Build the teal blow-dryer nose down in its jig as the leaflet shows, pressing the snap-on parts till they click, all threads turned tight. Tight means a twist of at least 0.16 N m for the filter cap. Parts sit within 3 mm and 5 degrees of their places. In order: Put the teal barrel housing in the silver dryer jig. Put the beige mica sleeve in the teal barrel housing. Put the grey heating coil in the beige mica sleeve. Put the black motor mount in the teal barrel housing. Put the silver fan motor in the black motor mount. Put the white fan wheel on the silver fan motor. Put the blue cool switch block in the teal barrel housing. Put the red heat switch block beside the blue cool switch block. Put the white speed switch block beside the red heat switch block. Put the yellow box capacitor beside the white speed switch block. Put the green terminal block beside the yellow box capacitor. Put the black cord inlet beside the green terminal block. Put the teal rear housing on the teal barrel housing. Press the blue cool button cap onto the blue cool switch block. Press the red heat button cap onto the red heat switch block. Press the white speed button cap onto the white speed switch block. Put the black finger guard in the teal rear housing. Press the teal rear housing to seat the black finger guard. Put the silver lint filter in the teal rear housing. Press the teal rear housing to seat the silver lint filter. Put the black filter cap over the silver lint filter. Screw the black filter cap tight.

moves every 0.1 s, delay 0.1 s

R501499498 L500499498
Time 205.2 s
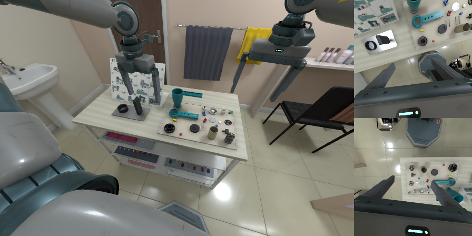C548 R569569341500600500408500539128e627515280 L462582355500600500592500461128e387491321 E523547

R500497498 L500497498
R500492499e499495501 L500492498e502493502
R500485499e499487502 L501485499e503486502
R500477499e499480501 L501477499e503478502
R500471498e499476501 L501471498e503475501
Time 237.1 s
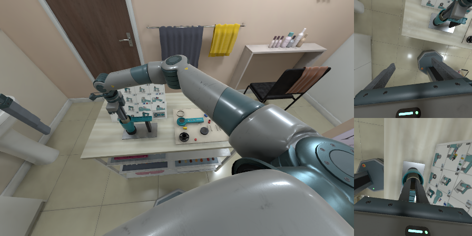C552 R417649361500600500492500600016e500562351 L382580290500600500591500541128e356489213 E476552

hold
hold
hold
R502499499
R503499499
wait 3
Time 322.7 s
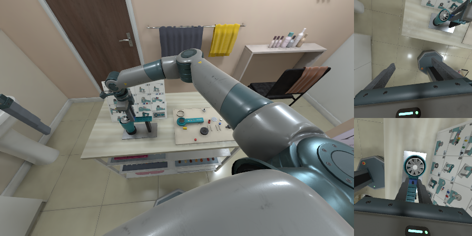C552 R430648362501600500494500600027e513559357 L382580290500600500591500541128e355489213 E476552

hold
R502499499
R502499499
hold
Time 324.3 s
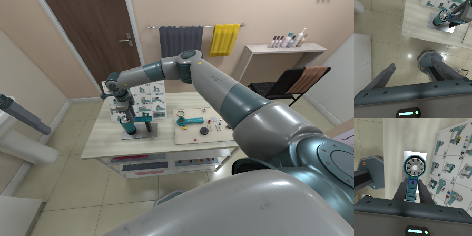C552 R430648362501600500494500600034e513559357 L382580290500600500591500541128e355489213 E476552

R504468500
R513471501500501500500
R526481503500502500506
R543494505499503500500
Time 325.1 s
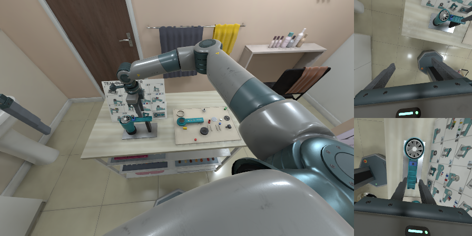C552 R450640366500600500500500600040e536554364 L382580290500600500591500541128e355489212 E476552

R567517508500505500500
R566517509500505500500e559506501
R566517509500505500500e557504499 Le500500504
R567517509499505499500
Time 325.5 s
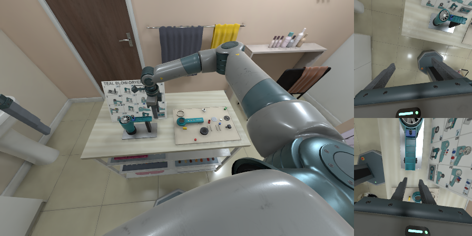C552 R473647369500600501506500600040e558556365 L382581290500600500591500541128e355489213 E476552

R567518508499505499500
R567516509499505500500
R566517508500505500500
R567518509500506500500
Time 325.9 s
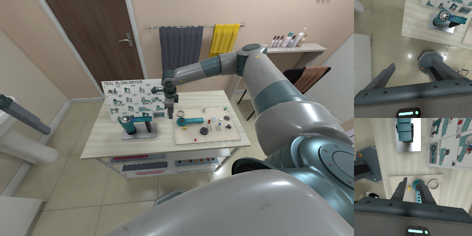C552 R495652372500600500512500599040e578558361 L382580290500600500591500541128e355489212 E476552

R566517509500505499500e552505483
R566518509500505499500e551502481
R565517508500505500500e546503480
R566517509500505500500e547504477
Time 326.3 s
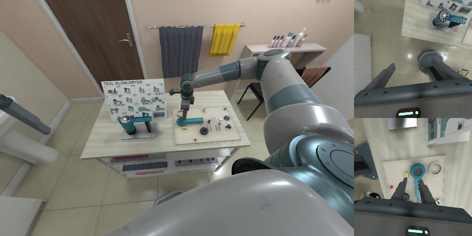C552 R518659375500600500518500598040e596559355 L382580290500600500591500541128e355489213 E476552

R566517509500505500500e544505476
R566517509500505500500e542504475
R565517508500505500500e537503476
R562515508500505499500e533502477
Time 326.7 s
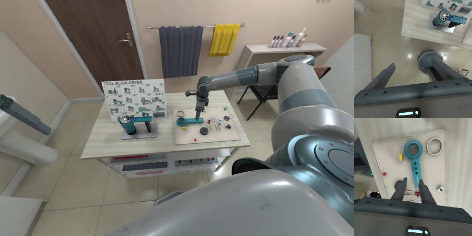C552 R540665379500600499524501597040e612560346 L382580290500600500591500541128e354489213 E476552

R556514507501505499500e527500480
R543511505e519502485
R529507503500502500500
R515503501500501500500
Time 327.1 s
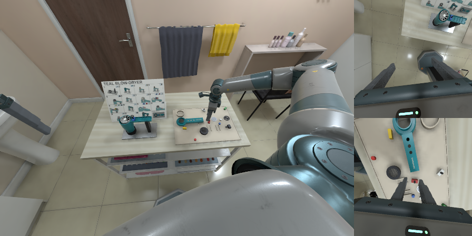C552 R558670381500600500529500596040e620561340 L382580290500600500591500541128e354489213 E476552

hold
hold
hold
hold
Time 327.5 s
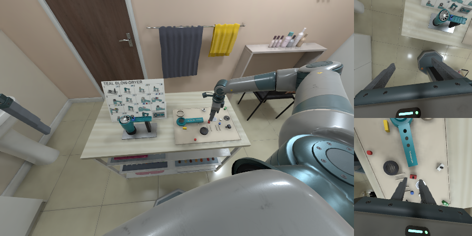C552 R561670382500600500529500596040e621561339 L382580290500600500591500541128e354489213 E476552

hold
R499499499
R498499499
hold
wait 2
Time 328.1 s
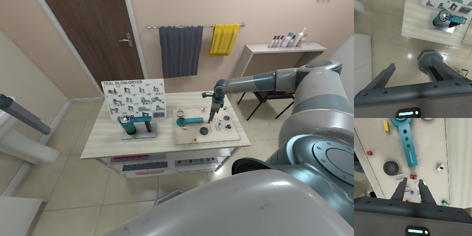C552 R560670382500600500529500596040e621561339 L382580290500600500591500541128e354489213 E476552

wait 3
R500504499
R500511499500501500500
R500520499
R500525499
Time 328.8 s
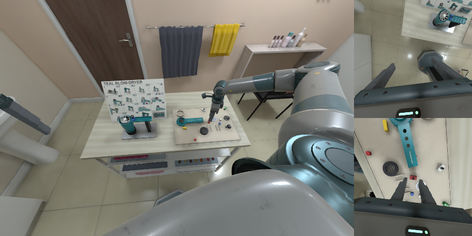C552 R560674382500600500530500595040e620562340 L382580290500600500591500541128e354489213 E476552

R500524499
R500520499
R500512499
hold
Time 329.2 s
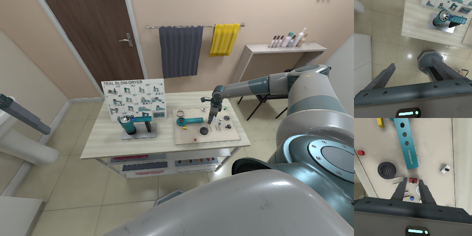C552 R560681382500600499530501595040e617566341 L382580290500600500591500541128e354489213 E476552

hold
hold
R500499499501500500460
hold
hold
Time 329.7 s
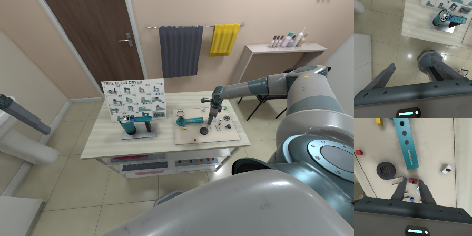C552 R560682382500600500530500595028e617566341 L382580290500600500591500541128e354489213 E476552

hold
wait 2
R500492499
R499485499
R497475499
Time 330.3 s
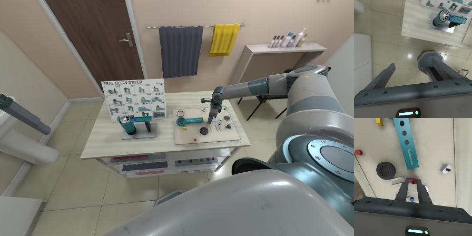C552 R560681382500600500530500595027e618565341 L382580290500600500591500541128e354489213 E476552

R492470497499499500500
R478467496499498500500e493488507
R462468493499496500500e484489514
R448472491500495500500e472490522
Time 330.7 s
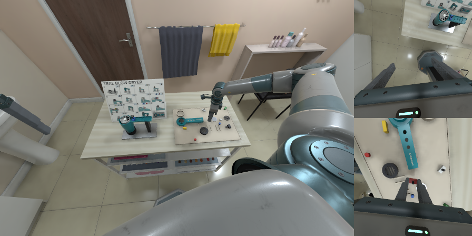C552 R556671381500600500529500596027e617561342 L382580290500600500591500541128e354489213 E476552

R440476490500495500500e465496525
R437478489500495500500e461497526
R436478489500495500500e458497526
R436479488500494500500e454495526
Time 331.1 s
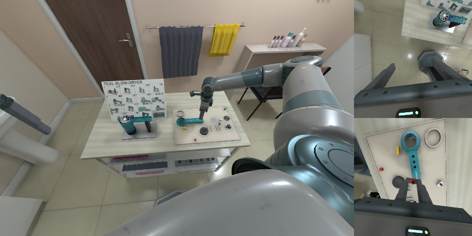C552 R536663378500600500523500597027e606560350 L382580290500600500591500541128e355489213 E476552

R436479489500494500500
R436479489500494500500
R436480489500495501500
R437480489500495501500
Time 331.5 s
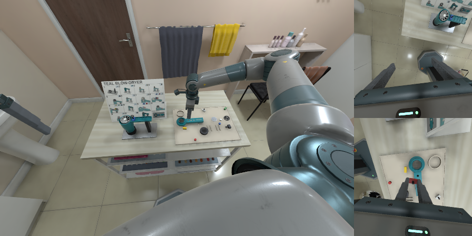C552 R514656375501600500516500599027e589558358 L382580290500600500591500541128e355489213 E476552

R437479489500495501500e443493517
R437479489500494500500
R436479489500494500500
R436480489500494500500
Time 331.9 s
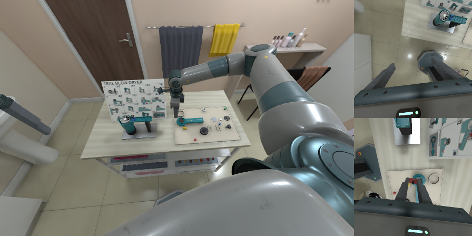C552 R492649371500600500510500600027e570555363 L382580290500600500591500541128e355489213 E476552

R437480489500495501500
R437479489501495501500
R437479489501495501500
R437479490501494500500e436490498
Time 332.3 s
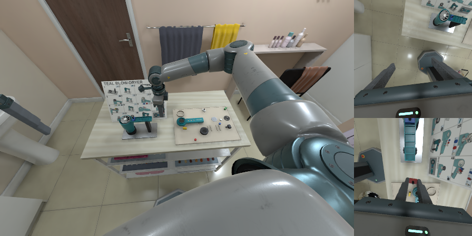C552 R470643368500600500504500600027e550553365 L382580290500600500591500541128e355489212 E476552

R437480490500494500500
R439482490500494501500
R443485490500495501500
R453493491501496501500
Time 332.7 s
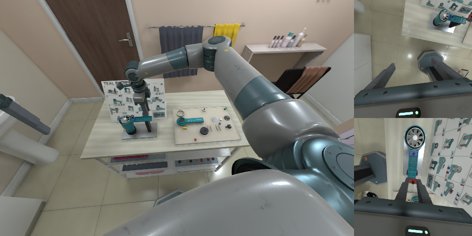C552 R448636365501600500497500600027e529550363 L382580290500600500591500541128e355489212 E476552

R464502493501497501500
R479515496
R490524498500499501500
R498526499
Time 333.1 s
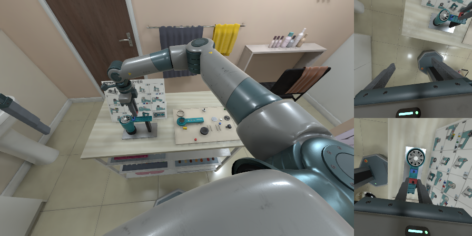C552 R436638363500600500493500600027e520553360 L382580290500600500591500541128e356489213 E476552

R501522499
R502512500
R502506499
hold
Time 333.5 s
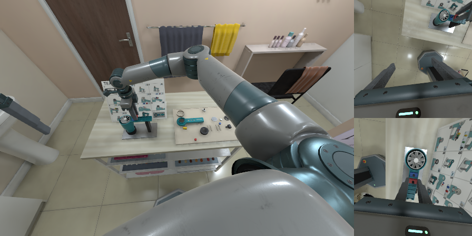C552 R436645363500600500493500600027e519557359 L382580290500600500591500541128e355489212 E476552

hold
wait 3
R502499500
R503499500
hold
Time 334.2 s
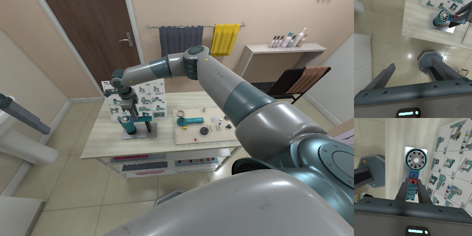C552 R436645363500600500493500600027e519557360 L382580290500600500591500541128e355489212 E476552

hold
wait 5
R502500500
R501502500
R501505500
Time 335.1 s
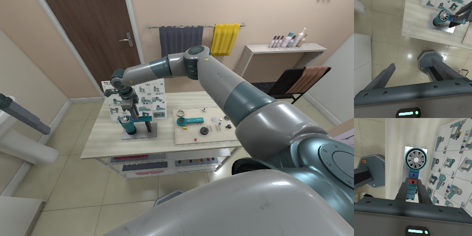C552 R436645363500600500493500600027e519557360 L382580290500600500591500541128e355489212 E476552

R501506499500499499500
R501506499
R501506499
R502506499
